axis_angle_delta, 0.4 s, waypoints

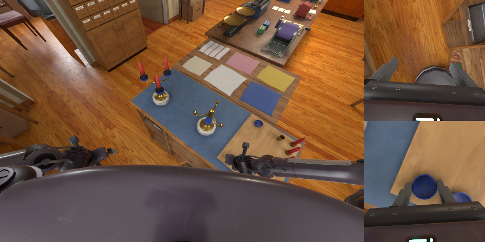R 314 -267 786, 37 -6 -93, -16 -99 0, 53. L 233 393 922, 25 18 -95, 57 -82 -1, 110. Base. Camera 118 6 1543, 48 4 -87, 8 -100 0

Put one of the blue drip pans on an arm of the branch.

right position: 0.2 0.4 2.4; rotation: -0.01 0.05 1.00 1.5; gripper: 4.9
base: 0.0 0.0 0.0
